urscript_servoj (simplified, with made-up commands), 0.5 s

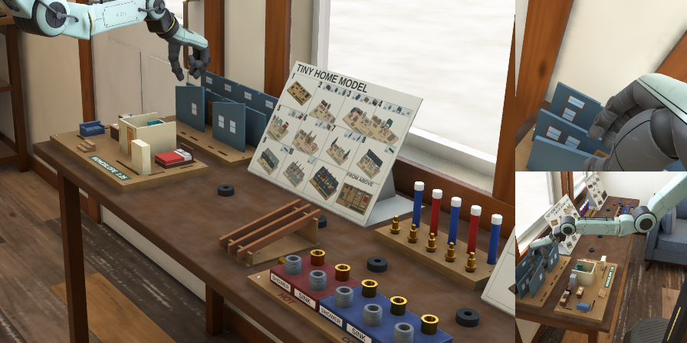R joints -79 35 56 -6 -47 25, 220 757 159, -12 20 -97, 51 85 11, 23, tips 20 35 149, 31 76 150, 8 78 150, -13 48 80. Torso joints 785. Base. Camera 1340 -1194 721, -39 85 -36, 91 42 2
servoj([-1.3726, 0.6195, 0.9806, -0.1095, -0.8266, 0.4435])
rq_move(204)
set_thumb([0.020, 0.035, 0.149])
set_index([0.031, 0.076, 0.150])
set_middle([0.008, 0.078, 0.150])
set_ring([-0.013, 0.048, 0.080])
set_torso([0.785])
set_base([0.000, 0.000, 0.0000])

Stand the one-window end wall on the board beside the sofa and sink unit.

servoj([-1.3747, 0.6611, 0.8845, -0.1148, -0.7632, 0.4563])
rq_move(219)
set_thumb([0.020, 0.039, 0.148])
set_index([0.031, 0.074, 0.150])
set_middle([0.008, 0.073, 0.150])
set_ring([-0.013, 0.049, 0.080])
